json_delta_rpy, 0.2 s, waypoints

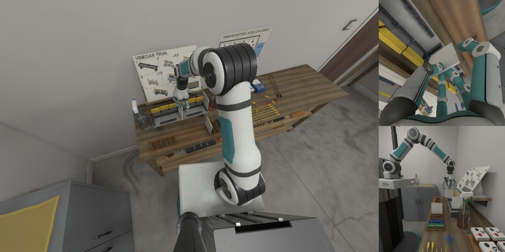R 591 188 235, -2 9 -100, -24 97 9, 4, tips 0 -7 147, 58 -19 146, 7 9 147, -7 9 147, -59 -19 146. Base. Head -5 58. Camera 11 182 892, 52 -5 -85, -9 -100 0

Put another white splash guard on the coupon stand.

{"arm": {"position": {"x": 16.9, "y": 3.7, "z": -3.4}, "rotation": {"roll": -2.7, "pitch": -1.6, "yaw": 0.6}, "grip": 0.00, "thumb": {"thumb_x": 0.0, "thumb_y": 6.9, "thumb_z": -4.5}, "index": {"index_x": -0.6, "index_y": 0.1, "index_z": 0.2}, "middle": {"middle_x": -3.5, "middle_y": -5.4, "middle_z": -3.0}, "ring": {"ring_x": 3.6, "ring_y": -5.7, "ring_z": -3.2}, "little": {"little_x": 0.6, "little_y": -0.1, "little_z": 0.1}}}
